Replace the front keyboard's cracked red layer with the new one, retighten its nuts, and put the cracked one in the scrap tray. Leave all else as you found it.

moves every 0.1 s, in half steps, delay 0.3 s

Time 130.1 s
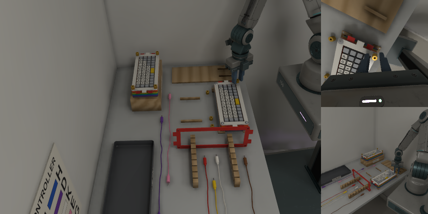C543 R567734532500600500595500530026e606599550

R498500500500606500500
R498500500500606498500
R500500500500606498500
R500498500502606500500
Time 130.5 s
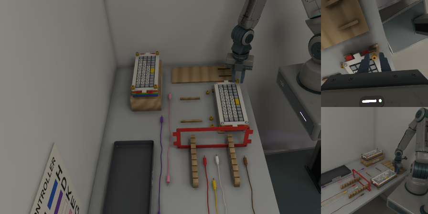C543 R567735532500600500589500454026e601595542

R502498500502606500500
R500500500500606500500
R500502500500606500500
R500500500500604500500
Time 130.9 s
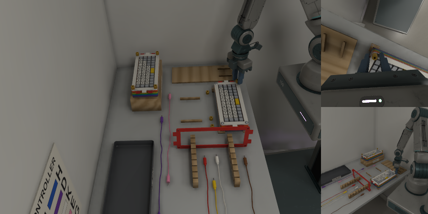C543 R567735532500600500539500408026e598594536

R500498500502604500500
R500498500500606500500
R500500500500606500500e491500482
R500500502500604500500
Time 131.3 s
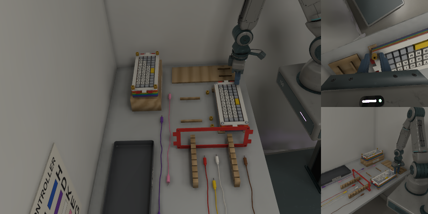C543 R567735532500600500453500412026e594592527

R500500500500604500500
R500500500502606500500
R500500500502606500500
R500500500500604500500
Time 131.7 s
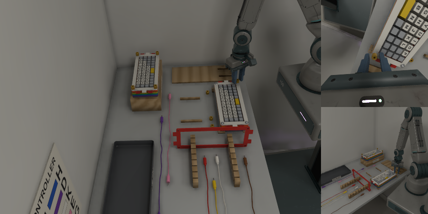C543 R567735532500600500404500471026e592592523

R500500500500604500500
R500500500500604500500
R500500498502604502500
R502500500502606502500e491502480
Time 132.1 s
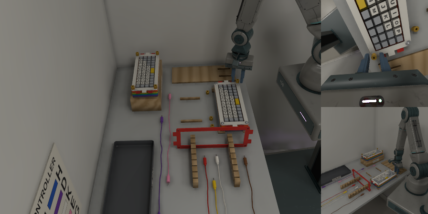C543 R567735532500600500412500547026e589592517

R502500500500606500500
R500500500500604500500
R498500500500604500500
R500500500502606500500
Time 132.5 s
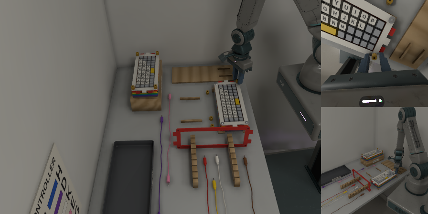C543 R568735532500600500471500596026e587592513

R500500500502598500500e490506474
R500500498500560500500
R502500502500522502500
R500500502
